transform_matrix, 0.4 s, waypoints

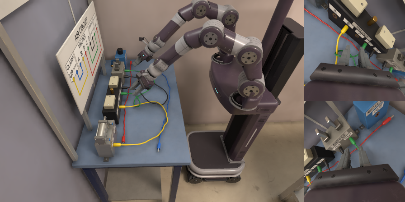R 605 -216 111, 67 -10 -74, -42 -87 -26, 28. L 603 58 111, 67 4 -74, 40 -86 32, 28. Base. Camera 498 835 787, 1 -72 -70, -100 1 -2
right matrix: 0.615 -0.417 0.669 0.605 -0.479 -0.872 -0.103 -0.216 0.626 -0.258 -0.736 0.111; gripper: 0.028
left matrix: 0.628 0.402 0.666 0.603 0.512 -0.858 0.035 0.058 0.586 0.319 -0.745 0.111; gripper: 0.028
base: 0.000 0.000 0.000

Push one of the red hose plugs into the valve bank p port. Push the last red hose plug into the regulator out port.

right matrix: 0.457 -0.677 0.578 0.593 -0.648 -0.698 -0.305 -0.254 0.609 -0.236 -0.757 0.110
left matrix: 0.487 0.665 0.566 0.589 0.660 -0.705 0.259 0.127 0.571 0.248 -0.782 0.110; gripper: 0.031
